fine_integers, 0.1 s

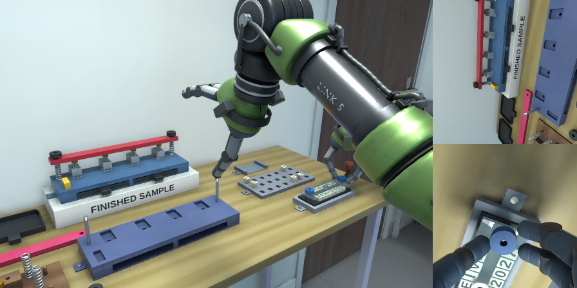R 571 -290 54, -1 -1 -100, -89 -46 1, 23, tips 0 -21 144, 12 20 146, -12 19 146. L 519 220 290, 83 0 -55, -55 0 -83, 126, tips 0 75 145, 12 -74 147, -12 -74 147. Base. Camera 42 534 471, 77 -54 -34, -57 -82 2
57074,-29000,5432,26742,-16286,-88,2346,0,-2142,14445,1151,1950,14601,-1151,1878,14588,51905,22049,29035,-16222,16257,-8719,12610,0,7518,14543,1151,-7408,14653,-1152,-7408,14653,0,0,0

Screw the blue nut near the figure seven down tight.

57241,-28938,5452,30505,-7375,-35,2562,0,-2107,14433,1151,2150,14601,-1152,2178,14588,51937,22051,29018,-16236,16265,-8714,12610,0,7519,14543,1151,-7410,14652,-1152,-7410,14652,-15,-3,0
